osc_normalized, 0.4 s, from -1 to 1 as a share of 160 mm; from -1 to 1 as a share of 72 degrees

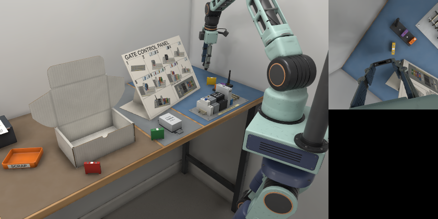R 511 -429 125, 11 -10 -99, -63 76 -15, 57. Base. Camera -66 886 617, 47 -73 -49, -84 -54 0

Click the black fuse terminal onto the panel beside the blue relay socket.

[-0.314, 0.214, 0.003, 0.121, -0.013, -0.487, 0.33, 0.000, 0.000, 0.000]
